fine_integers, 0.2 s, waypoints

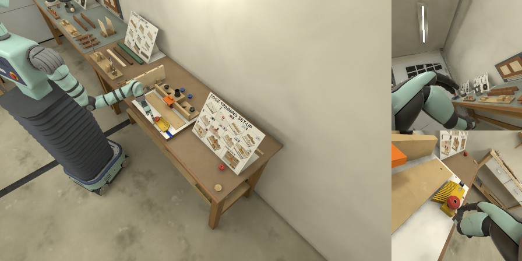R 250 -558 71, 7 11 -99, -50 -86 -13, 0, tips 27 65 79, 22 96 101, 5 34 54. L 251 619 252, 78 14 -61, -46 -54 -71, 60, tips 12 -3 104, 18 -76 105, 4 -76 105. Base. Camera -479 -1295 1182, 54 28 -80, 46 -89 0
24988,-55773,7120,-29105,7847,-567,0,2722,6540,7910,2238,9561,10074,467,3402,5404,25059,61881,25234,-21665,10846,-9570,6026,1238,-300,10409,1797,-7567,10526,351,-7604,10542,0,0,0

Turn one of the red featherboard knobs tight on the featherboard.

26894,-54510,7022,-29084,7878,-512,53,2742,6550,7955,2285,9166,10216,456,3340,5424,25194,61905,25188,-21660,10854,-9558,6065,1254,-252,10386,1801,-7601,10547,346,-7670,10537,17,-3,1
